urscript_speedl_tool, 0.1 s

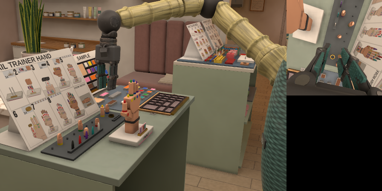R -132 320 1133, -4 99 -11, -92 0 39, 30. Camera 481, 1 30 95, 100 -2 0

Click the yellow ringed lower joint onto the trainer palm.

speedl(in_tool([-0.093, 0.121, 0.137, 0.01, -0.06, 0.00]), a=5)
rq_move(187)
